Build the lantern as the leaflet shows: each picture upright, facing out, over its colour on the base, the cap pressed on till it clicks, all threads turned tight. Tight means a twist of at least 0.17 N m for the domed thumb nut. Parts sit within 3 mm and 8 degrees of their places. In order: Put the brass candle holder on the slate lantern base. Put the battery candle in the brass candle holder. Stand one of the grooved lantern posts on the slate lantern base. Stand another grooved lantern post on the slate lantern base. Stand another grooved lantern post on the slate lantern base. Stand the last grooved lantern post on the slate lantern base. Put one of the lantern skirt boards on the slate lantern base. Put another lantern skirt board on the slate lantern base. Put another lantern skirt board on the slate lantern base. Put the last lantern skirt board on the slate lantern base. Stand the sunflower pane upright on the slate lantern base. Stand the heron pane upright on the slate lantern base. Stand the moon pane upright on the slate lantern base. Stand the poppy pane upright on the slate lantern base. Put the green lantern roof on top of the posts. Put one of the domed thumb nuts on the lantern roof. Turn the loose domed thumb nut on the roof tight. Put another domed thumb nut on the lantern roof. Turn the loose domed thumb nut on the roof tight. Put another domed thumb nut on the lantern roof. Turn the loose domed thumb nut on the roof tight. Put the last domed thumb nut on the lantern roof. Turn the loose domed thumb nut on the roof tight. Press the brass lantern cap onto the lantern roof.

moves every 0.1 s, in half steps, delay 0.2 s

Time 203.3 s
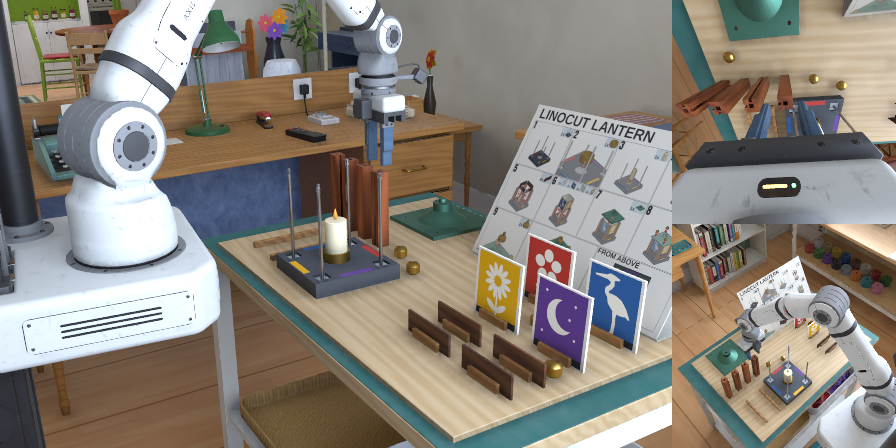C519 R517595602499600500549500413039e467479549

R499518498
R501538496
R501556496
R501558498
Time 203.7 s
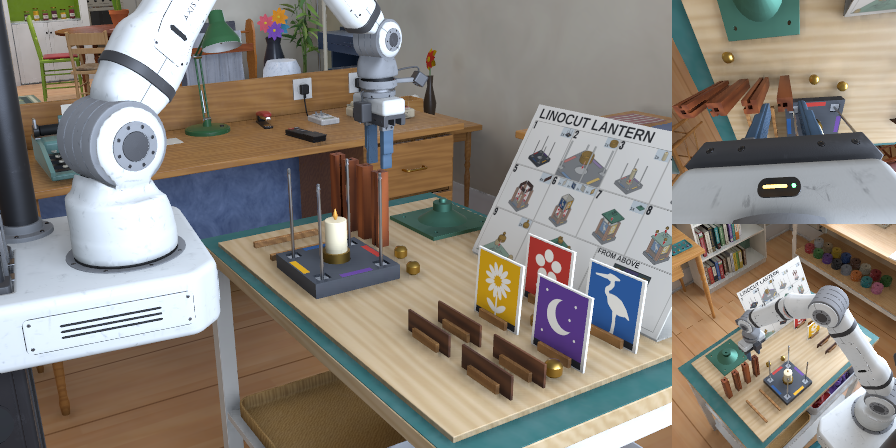C519 R517599602499600500549500413039e468481550

R500554500
R500542500
R498524501
hold
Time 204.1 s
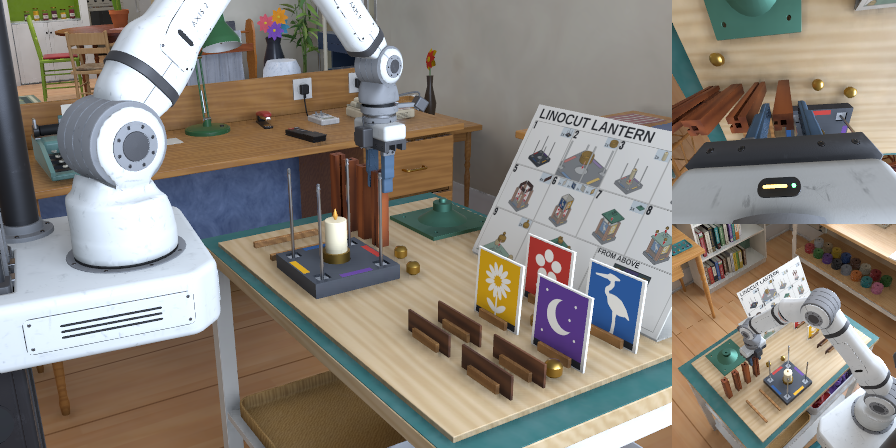C519 R517609602499600500549500413039e471484553

R500500500
R500500500499500498474
hold
hold
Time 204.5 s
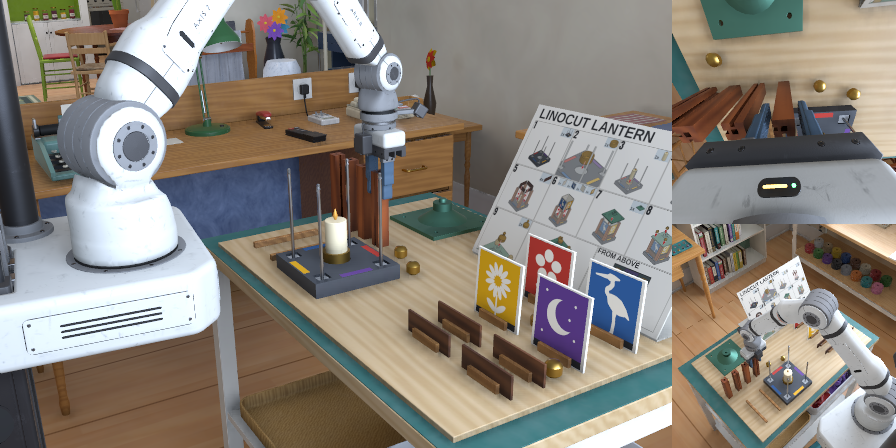C519 R517611602500600500549500413039e472486554

hold
hold
hold
hold
